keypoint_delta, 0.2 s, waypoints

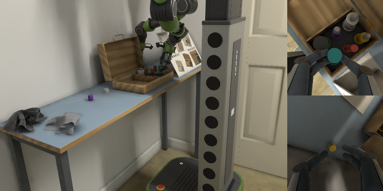R -48 386 1770, -13 97 -20, 3 -20 -98, 35, tips 0 -27 145, 12 26 146, -12 26 147. L 93 361 1536, -36 93 -7, -25 -2 97, 22, tips 0 18 145, 12 -23 145, -12 -17 146. Base. Camera 443, -1 33 94, 100 4 0

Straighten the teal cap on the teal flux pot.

R500500501500500495500501503t500500500i500500500m500499500 L503508500500499484493498513t500486494i500510498m500515494 B500500500
